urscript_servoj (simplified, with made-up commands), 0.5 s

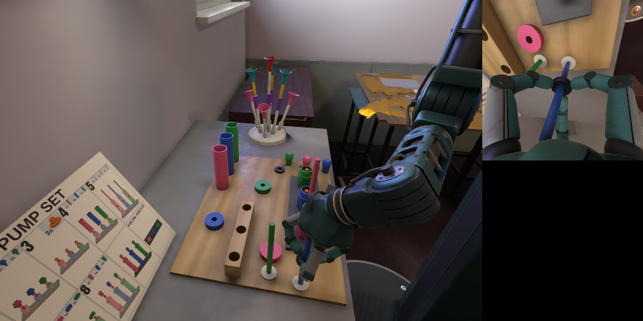R joints -81 11 80 -47 -91 -75, 239 362 94, 17 14 -98, -93 35 -11, 30, tips 0 -25 136, 19 11 136, -19 11 136. Torso joints 840. Base. Camera 178 685 549, 44 -70 -56, -85 -52 -2
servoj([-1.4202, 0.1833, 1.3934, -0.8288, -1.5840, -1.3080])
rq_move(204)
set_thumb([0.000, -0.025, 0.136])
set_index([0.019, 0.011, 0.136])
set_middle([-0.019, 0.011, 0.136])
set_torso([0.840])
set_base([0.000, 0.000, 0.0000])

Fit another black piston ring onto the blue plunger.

servoj([-1.4006, 0.2063, 1.3668, -0.7959, -1.5901, -1.3432])
rq_move(209)
set_thumb([0.000, -0.024, 0.136])
set_index([0.019, 0.010, 0.136])
set_middle([-0.019, 0.010, 0.136])
